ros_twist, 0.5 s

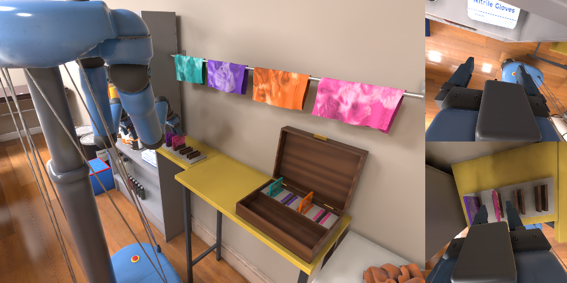R 470 214 110, 42 4 -91, 8 -100 0, 43. L 281 479 52, 25 5 -97, 18 -98 0, 94. Base. Camera -179 -928 693, 56 70 -44, 79 -62 1

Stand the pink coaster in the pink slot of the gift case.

right_twist: {linear: {x: 0.000, y: 0.005, z: -0.075}, angular: {x: 0.00, y: 0.00, z: 0.00}}
right_gripper: {position: 0.043}
left_twist: {linear: {x: 0.000, y: 0.000, z: 0.000}, angular: {x: 0.00, y: 0.00, z: 0.00}}
left_gripper: {position: 0.094}
cmd_vel: {linear: {x: 0.000, y: 0.000}, angular: {z: 0.000}}
